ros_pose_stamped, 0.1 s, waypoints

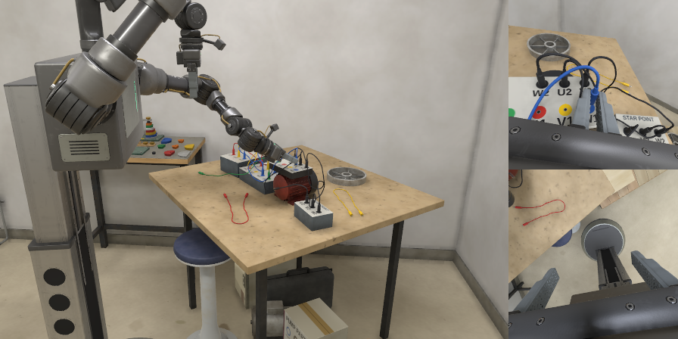R 312 55 524, 0 0 -100, 0 -100 0, 110. L 682 339 199, 87 15 -47, 17 -99 0, 10. Base. Camera 366 -1183 709, 10 94 -34, 99 -10 0
right_pose: {position: {x: 0.3116, y: 0.0548, z: 0.5238}, orientation: {x: -1.000, y: -0.001, z: 0.000, w: 0.000}}
right_gripper: {position: 0.1100}
left_pose: {position: {x: 0.6816, y: 0.3386, z: 0.1990}, orientation: {x: -0.854, y: -0.073, z: -0.513, w: 0.043}}
left_gripper: {position: 0.0105}
base: {forward: 0.0000, left: 0.0000, turn_left: 0.000}

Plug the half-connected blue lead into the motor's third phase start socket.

right_pose: {position: {x: 0.3118, y: 0.0545, z: 0.5237}, orientation: {x: -1.000, y: 0.000, z: 0.000, w: 0.000}}
left_pose: {position: {x: 0.6828, y: 0.3387, z: 0.1917}, orientation: {x: -0.855, y: -0.071, z: -0.512, w: 0.041}}
left_gripper: {position: 0.0005}
base: {forward: 0.0001, left: 0.0000, turn_left: -0.001}
